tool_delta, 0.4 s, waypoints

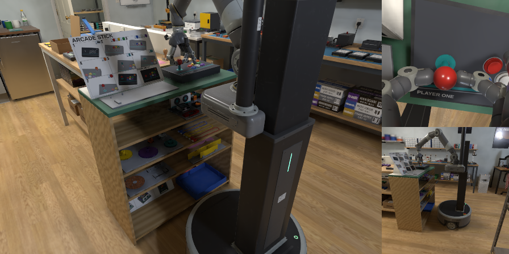R -72 374 1407, 0 100 0, 67 0 74, 29, tips 0 -28 158, 30 99 175, 0 24 160, -30 99 175. Base. Camera 1335, -1 49 87, 100 2 0

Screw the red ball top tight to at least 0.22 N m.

R500500499500500594485t500505498i500496501m500492497r500499501 B500500500
